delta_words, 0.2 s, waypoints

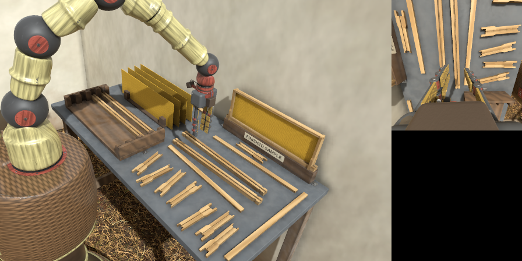R 79 742 1064, 0 100 0, -71 0 -70, 41. Base. Camera 895, 5 58 82, 100 -8 0

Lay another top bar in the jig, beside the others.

R right 20 down 30 near 20 tipaway 0 B500500500
